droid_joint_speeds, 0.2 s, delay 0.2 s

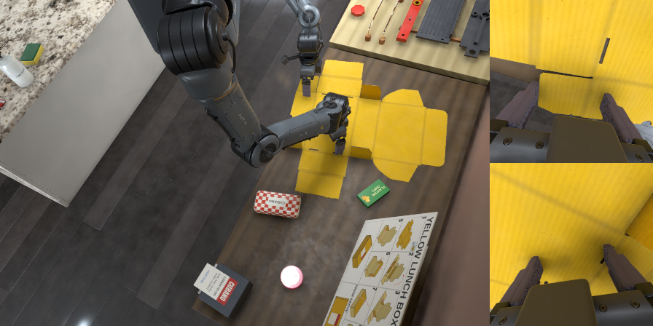R joints 7 7 -46 66 -23 -64 45, 316 -47 815, -1 0 -100, 37 -93 0, 94. L joints 8 38 -62 85 -38 -45 82, 247 207 820, -1 -4 -100, -24 -97 5, 94. Torso joints 694. Base. Camera 230 -734 2015, -17 45 -88, 98 3 -17

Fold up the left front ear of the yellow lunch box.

[0.00, 0.00, 0.00, 0.00, 0.00, 0.00, 0.00, 0.00, -0.03, 0.04, 0.10, 0.28, -0.24, -0.18, 0.22, 0.00, 0.000, 0.000, 0.000, 0.00]
